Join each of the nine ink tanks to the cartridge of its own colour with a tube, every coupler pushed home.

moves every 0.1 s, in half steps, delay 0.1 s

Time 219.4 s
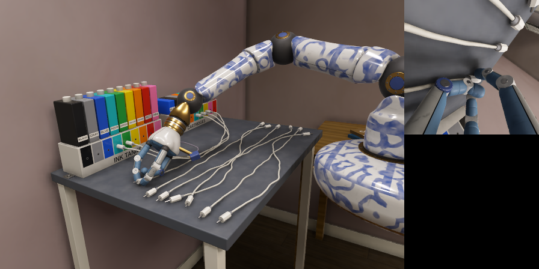C518 R459583422452569447454428448011t500513622i512507649m488506649e561508478

Rt500512488
Rt500515482
hold
Rt500504491
Rt500500496
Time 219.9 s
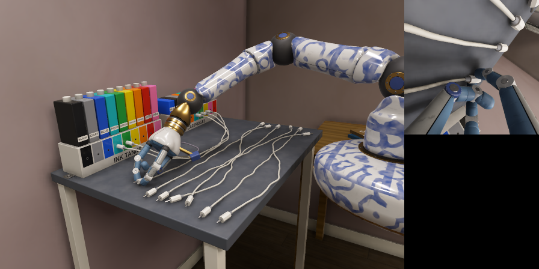C518 R459583422451569446455428448020t500527607i513507649m489507649e561508479

Rt500500496
Rt500500496
hold
hold
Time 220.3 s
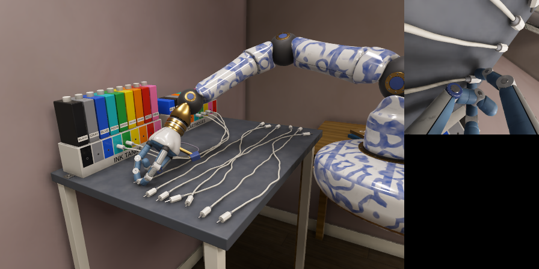C518 R459583422451569446455427448021t500527600i513507649m489507649e561508479

hold
R500480500501506498500
R501456503502516496500
R501442507503526497500
R502444512503534497500t500501501
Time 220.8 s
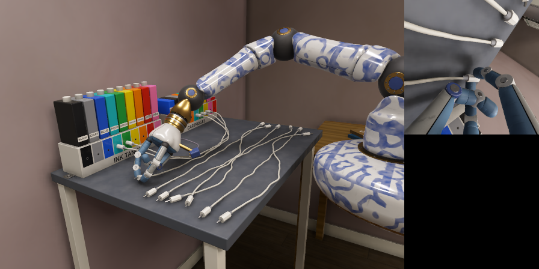C518 R459578423448570451450428452019t500527599i513503648m489504648e562497476

R499450517504538495500m512499495
R499456523504538495500t500501502
R498462532502538494500t500500502i487498494
R499466539502540494500
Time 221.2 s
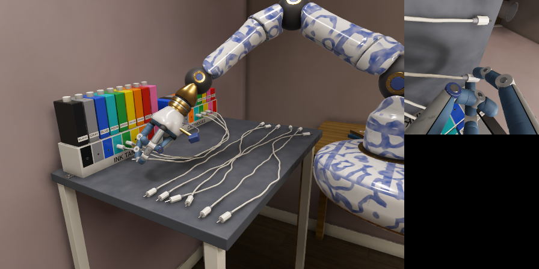C518 R459569426440572466438431464019t500528601i513503648m489503648e564481467

R500474543502540494500
R499480545502538494500
R497486549503538493500
R497488550503540493500
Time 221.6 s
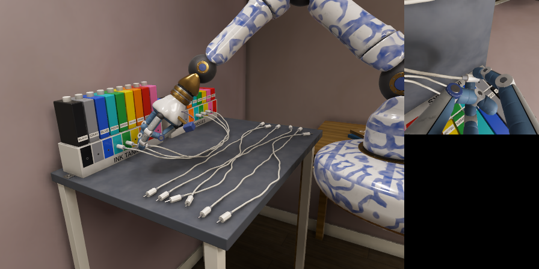C518 R459563436435574484428433483019t500528602i513503648m489503648e564468453

R495492550502540494500
R497496550502538494500
R496500552502538494500
R495502550500540494500
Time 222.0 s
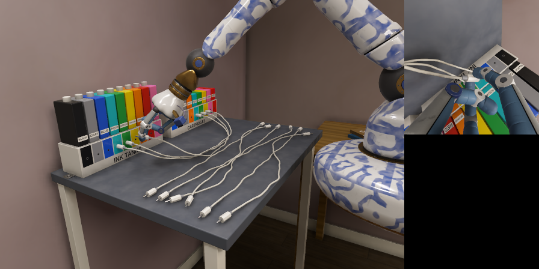C518 R458561449437578505423437507019t500528602i513503648m489503648e560462436

R493508549500540494500
R491514548500540494500
R488522545500538494500
R485530541500536494500
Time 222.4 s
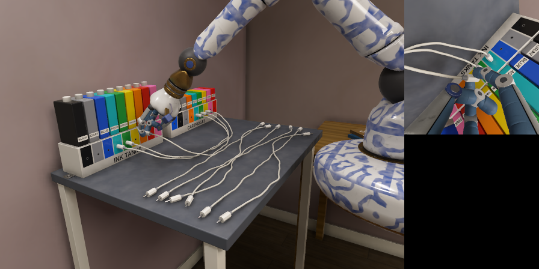C518 R456562460444580522426440530019t500528602i513503648m489503648e553466425

R482540534500530496500
R479544526499520497500
R487532516501510498500
hold
